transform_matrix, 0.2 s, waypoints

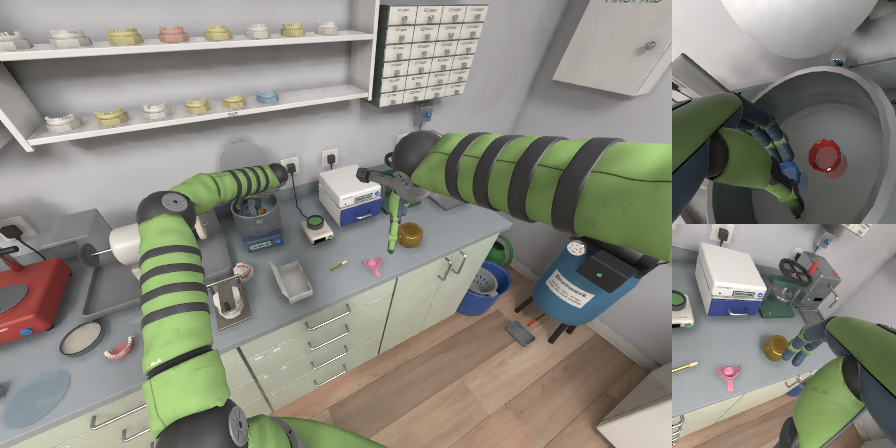R 520 41 348, 0 0 -100, 100 0 0, 118, tips 15 -28 141, 23 110 144, 6 110 144. L 692 578 99, -8 9 -99, -4 -100 -9, 43, tips 15 -12 146, 23 -70 143, 6 -70 144. Camera 53 29 744, 72 24 -65, 32 -95 0
right matrix: 0.000 1.000 -0.002 0.520 1.000 -0.001 -0.002 0.041 -0.002 -0.002 -1.000 0.348; gripper: 0.118; thumb: 0.015 -0.028 0.141; index: 0.023 0.110 0.144; middle: 0.006 0.110 0.144
left matrix: 0.996 -0.043 -0.083 0.692 -0.036 -0.995 0.092 0.578 -0.086 -0.088 -0.992 0.099; gripper: 0.043; thumb: 0.015 -0.012 0.146; index: 0.023 -0.070 0.143; middle: 0.006 -0.070 0.144

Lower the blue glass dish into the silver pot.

right matrix: 0.000 1.000 -0.001 0.520 1.000 0.000 -0.001 0.041 -0.001 -0.001 -1.000 0.348
left matrix: 0.996 -0.043 -0.083 0.693 -0.036 -0.995 0.092 0.578 -0.086 -0.089 -0.992 0.124; gripper: 0.055; thumb: 0.015 -0.003 0.145; index: 0.023 -0.078 0.143; middle: 0.006 -0.079 0.144
